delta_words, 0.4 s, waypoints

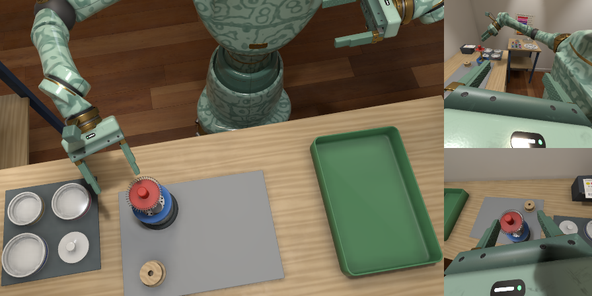R -226 728 205, 37 61 -70, -88 0 -47, 77. L 242 629 529, -98 17 -11, -9 13 99, 110. Camera 1001, 0 94 35, 100 0 0

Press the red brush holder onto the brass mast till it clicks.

R left 49 up 33 near 2 tipaway 0 L right 0
